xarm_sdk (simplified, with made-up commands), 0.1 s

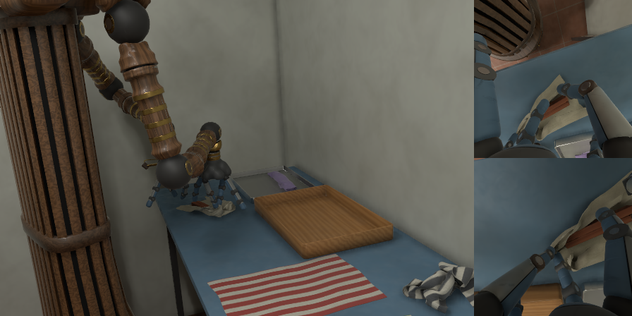R 452 -72 64, -1 1 -100, 97 25 0, 0, tips 0 -7 182, 115 0 177, 1 10 183, -129 0 171. L 394 120 73, 10 0 -99, -9 100 -1, 30, tips 0 25 179, 145 0 159, 0 -25 179, -145 0 158. Base. Camera -579 -1548 725, 59 76 -26, 77 -63 -8
right.set_servo_cartesian([451.5, -71.6, 64.1, -179.8, -0.4, 104.6])
right.set_gripper_position(0)
right.move_thumb(0.0, -7.4, 182.5)
right.move_index(115.4, 0.0, 177.0)
right.move_middle(0.6, 10.2, 183.4)
right.move_ring(-128.6, 0.0, 171.4)
left.set_servo_cartesian([394.4, 119.8, 73.0, -179.4, 5.7, -175.0])
left.set_gripper_position(129)
left.move_thumb(0.0, 24.7, 178.8)
left.move_index(144.9, 0.1, 158.6)
left.move_middle(0.1, -24.6, 178.6)
left.move_ring(-145.3, 0.2, 158.3)
base.move(0.0, 0.0, 0.0)

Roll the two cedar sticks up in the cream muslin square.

right.set_servo_cartesian([457.7, -73.1, 63.9, -180.0, -0.3, 98.2])
right.move_thumb(0.0, 17.4, 168.4)
right.move_index(115.3, 0.0, 177.1)
right.move_middle(0.2, -23.4, 162.4)
right.move_ring(-128.9, 0.0, 171.2)
left.set_servo_cartesian([394.2, 119.7, 72.9, -179.4, 5.7, -175.0])
left.set_gripper_position(130)
left.move_thumb(0.0, 25.5, 178.9)
left.move_index(147.1, 0.1, 157.1)
left.move_middle(0.1, -24.3, 178.9)
left.move_ring(-146.7, 0.2, 157.7)
base.move(0.0, 0.2, 0.0)
